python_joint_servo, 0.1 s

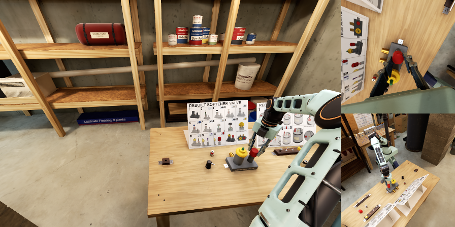R joints 62 45 35 82 -28 61 -144, 470 -369 127, 0 -1 -100, -84 -54 0, 36. Torso joints 302. Base. Camera 8 128 697, 83 -7 -56, -8 -100 0
arm.servo_j([1.081, 0.791, 0.608, 1.435, -0.487, 1.063, -2.521])
arm.gripper.move(0.036)
torso.move(0.302)
base.move(0.000, 0.000, 0.000)

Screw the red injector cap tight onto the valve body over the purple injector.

arm.servo_j([1.026, 0.774, 0.518, 1.426, -0.411, 1.048, -2.137])
arm.gripper.move(0.000)
